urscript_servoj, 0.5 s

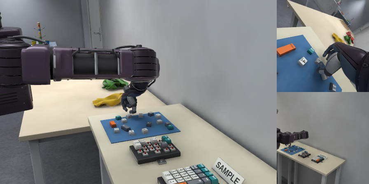R joints 85 16 -106 76 117 -44 -49, 500 79 20, 0 0 -100, -7 100 0, 11, tips 15 23 90, 14 57 92, 5 36 62, -8 34 55, -18 33 50. Torso joints 668. Base. Camera -20 -859 428, 50 82 -29, 85 -53 -4
servoj([1.4761, 0.2728, -1.8436, 1.3218, 2.0478, -0.7611, -0.8525])
rq_move(220)
set_thumb([0.015, 0.023, 0.090])
set_index([0.014, 0.057, 0.092])
set_middle([0.005, 0.036, 0.062])
set_ring([-0.008, 0.034, 0.055])
set_little([-0.018, 0.033, 0.050])
set_torso([0.668])
set_base([0.000, 0.000, 0.0000])

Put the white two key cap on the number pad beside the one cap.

servoj([1.4330, 0.2645, -1.8419, 1.2932, 2.0324, -0.7479, -0.8773])
rq_move(242)
set_thumb([0.015, 0.028, 0.090])
set_index([0.015, 0.052, 0.092])
set_middle([0.004, 0.036, 0.062])
set_ring([-0.008, 0.034, 0.056])
